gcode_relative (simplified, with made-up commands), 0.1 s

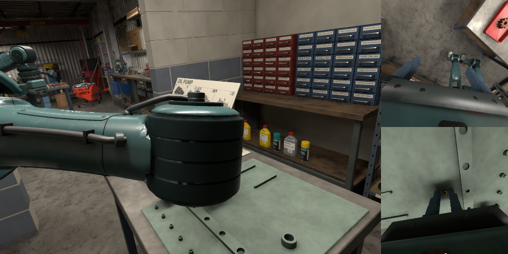R 413 -369 15, 0 1 -100, -92 38 0, 22. L 337 319 214, 0 0 -100, 0 -100 0, 110. Base. Camera 11 -631 376, 75 57 -33, 58 -81 -10

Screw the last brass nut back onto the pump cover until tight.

T1 G91 G1 X0.4 Y0.3 Z-0.4
